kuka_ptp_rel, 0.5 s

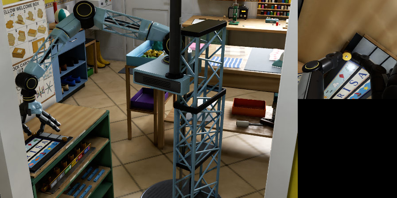R joints -26 71 43 81 -57 51 -140, 538 609 53, 1 -1 -100, -68 -74 0, 23, tips 0 -24 176, 30 124 158, 0 22 180, -30 123 158. Torso joints 687. Base. Camera -979 1642 978, 55 -74 -40, -80 -59 -1

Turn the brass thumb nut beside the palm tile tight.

PTP_REL {A1 -5.38, A2 -3.52, A3 -9.17, A4 -0.34, A5 10.24, A6 -4.69, A7 43.93}
GRIP(0.0)
SET_index({index_x 0.0, index_y -10.4, index_z 8.2})
SET_middle({middle_x 0.0, middle_y -1.2, middle_z -0.3})
SET_ring({ring_x 0.0, ring_y -10.6, ring_z 6.9})
SET_base({forward 0.0, left 0.0, turn_left -0.04})
